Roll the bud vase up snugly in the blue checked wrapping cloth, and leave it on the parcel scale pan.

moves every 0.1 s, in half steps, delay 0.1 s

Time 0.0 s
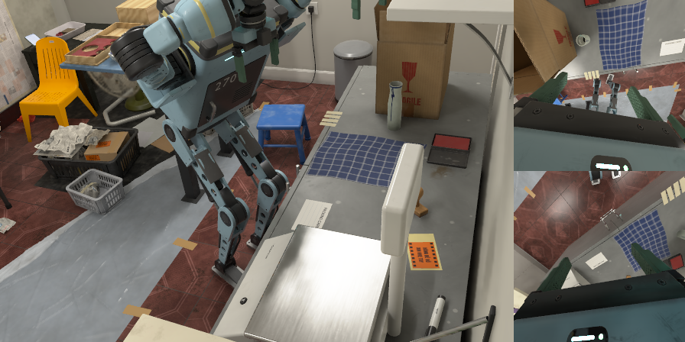C537 R484647553500600500573500569110e416613525 L563627592500600499428500431110e562603663

hold
B500498502
B501495509
B503489517
B504483526
B505478534
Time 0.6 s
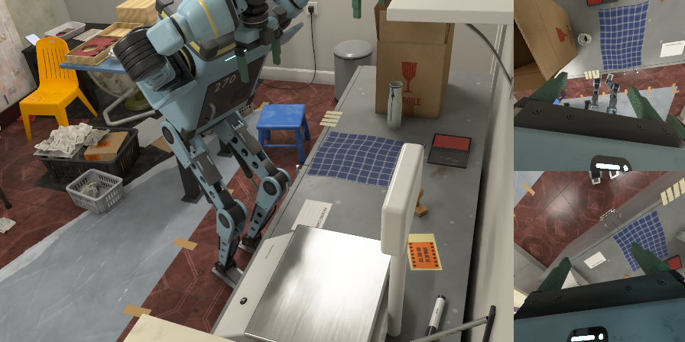C537 R486646552500600500570500571110e418613523 L564627594500600499430500428110e561603664

B506475540
B507471546
B508468550
B508466554
B509465556
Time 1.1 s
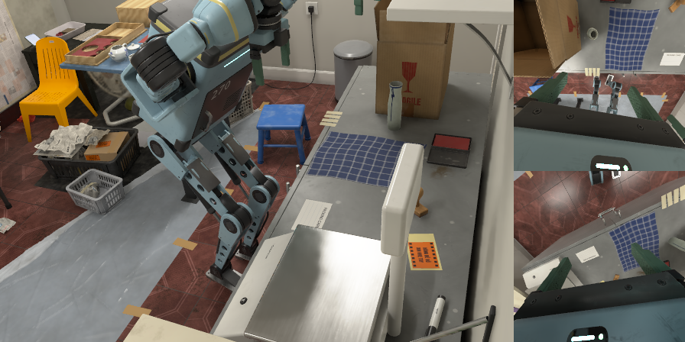C537 R495646547500600500557500582110e432613507 L564627602500600499443500418110e550603670

B509465556
B509465555
B509467553
B508469550
B507472545
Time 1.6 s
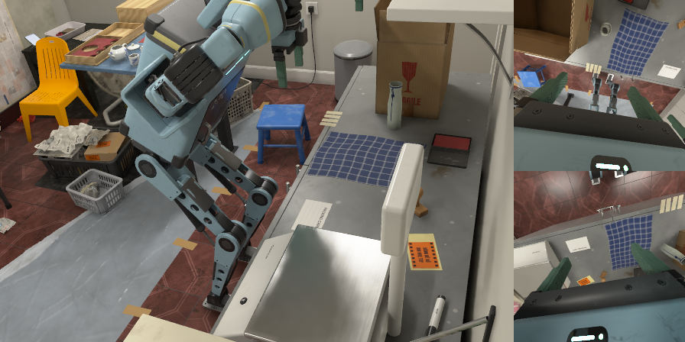C537 R505647543500600500540500592110e453613491 L563627610501600499460500408110e535603675

B506475539
B505479533
B503485525
B502490516
B501495508
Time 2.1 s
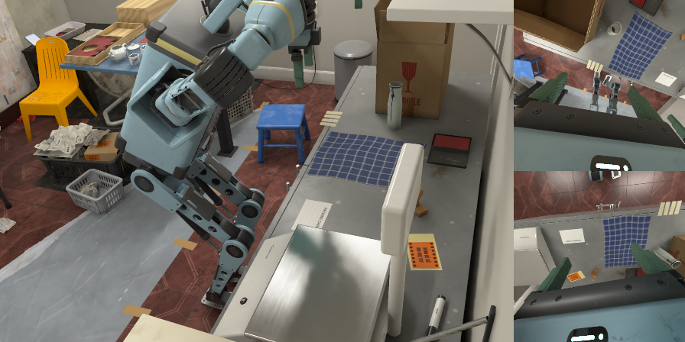C537 R514647541500600500526500596110e469613483 L561627616501600500474500403110e524603676

hold
hold
R516514518499500492466
R532530538498498484500
R546544554495498477500
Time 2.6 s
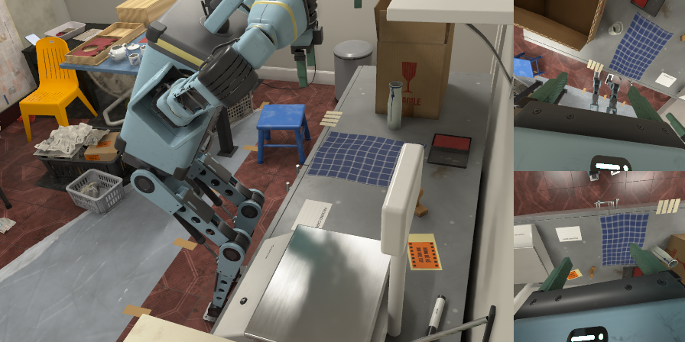C537 R517649544504600499525500597099e472613483 L561627617501600500475500403110e523603677

R555550563493498473500e538494539
R557554567493496471500e547506542
R558554569496496469500e557522545
R558554569496498469500
R560554569496498469500
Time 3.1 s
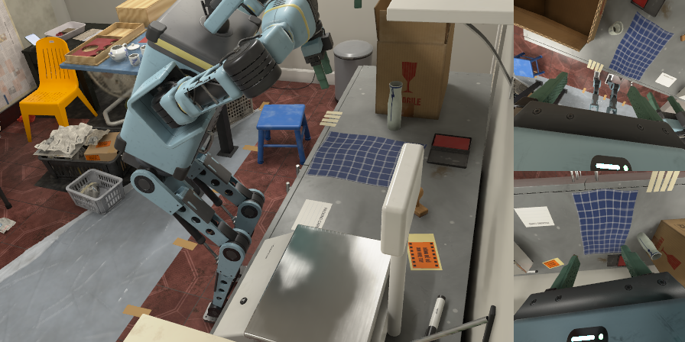C537 R530661560526596495523499597076e484615493 L561627617501600500475500403110e523603677

R558552571494496469500
R558552569494496469500
R558552569496498469500
R558550569496498469500
R558550569494498469500
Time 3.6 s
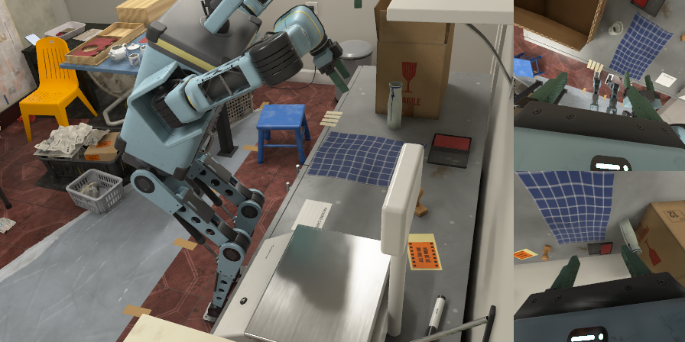C537 R548677581554583490520499598076e497618511 L561627617501600500475500403110e523603676

R558550569494498469500
R558550569496496469500
R559552565496496469500
R554560551494498469500
R550568534494498469500e521562559
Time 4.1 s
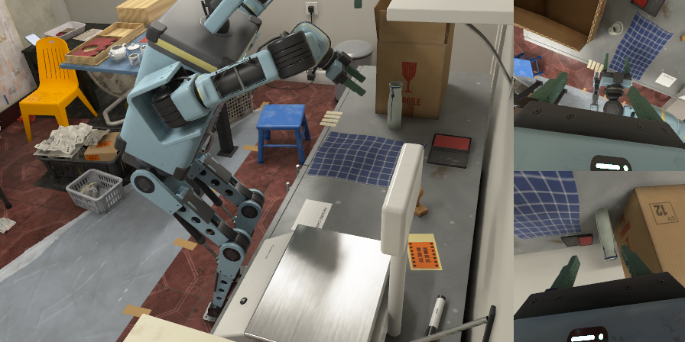C537 R563691599576564488517499599076e506627533 L561627617501600500475500403110e523603676

R539560515495496473500e519568530
R526546501496498481500e513554514
R515524496499500490500
hold
R500500500
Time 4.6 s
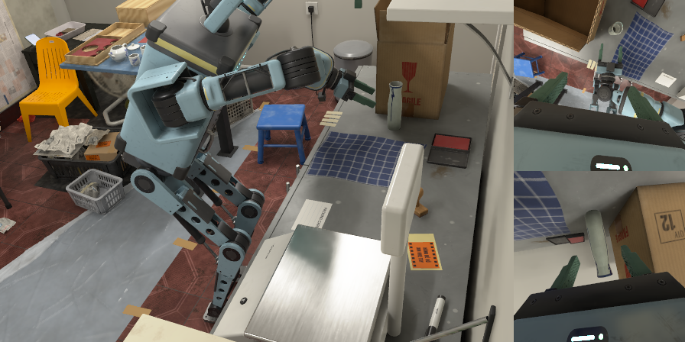C537 R571703602586550487515500599076e510641542 L561627617501600500475500403110e523603677

hold
R502502498
R519510496
R535518492
R545524491
R552526490
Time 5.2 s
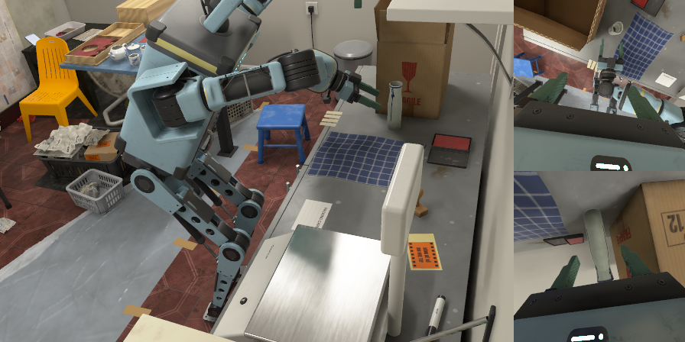C537 R576706601586550487515500599076e510642542 L561627617501600500475500403110e523603677

R555526490
R554528490
R543524491
R533518494
R519510496
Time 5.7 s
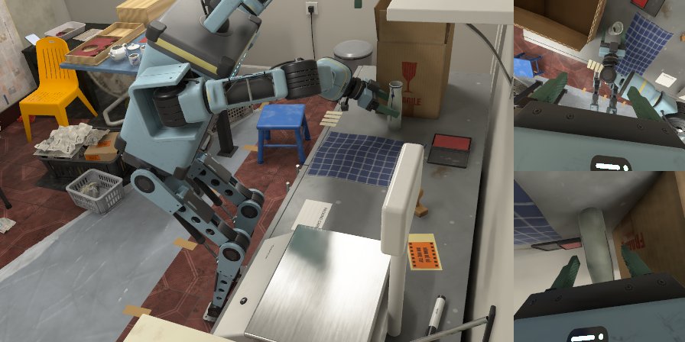C537 R589713598586550487515500599076e511650544 L561627617501600500475500403110e523603677

R506502499
hold
hold
R500500500500500500460
R500500500500500500460
R500500500500500500460
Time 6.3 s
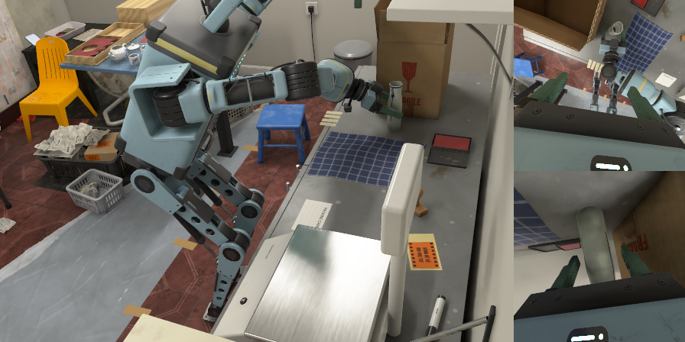C537 R591714598586550487515500599076e511651545 L561627617501600500475500403110e523603677

R500500500500500500470
hold
hold
R498496500
R496478502502502500500
R492458503506506503500
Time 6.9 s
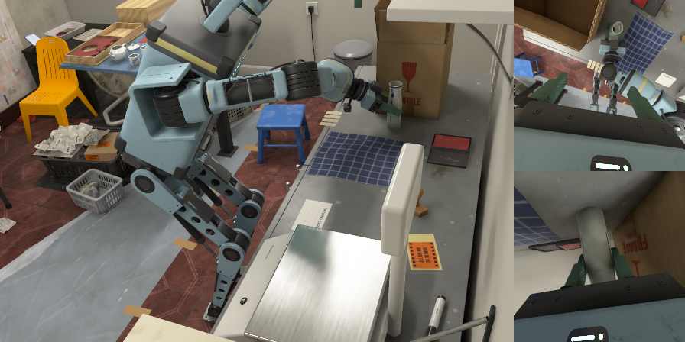C537 R591713598586550487515500599043e511651544 L561627617501600500475500403110e523603677

R486454500509508505500
R480458496513510508500
R477474489517516510500
R476490485521520512500
R472502483525524513500
